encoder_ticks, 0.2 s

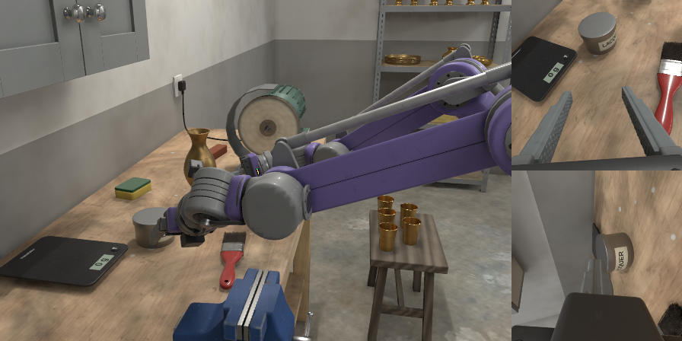R joints 23 46 123 76 49 17, 745 -313 107, 87 42 -27, -31 4 -95, 0. L joints -8 40 108 41 49 112, 723 -47 111, 52 -58 -63, -81 -57 -15, 66. Torso joints 319. Camera 400 692 528, 21 -92 -34, -98 -22 -1
2305,2567,3444,2910,2601,2239,0,1957,2504,3278,2509,2607,3320,66,319

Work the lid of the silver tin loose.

2299,2661,3421,2928,2625,2149,0,1928,2561,3278,2422,2574,3408,66,319
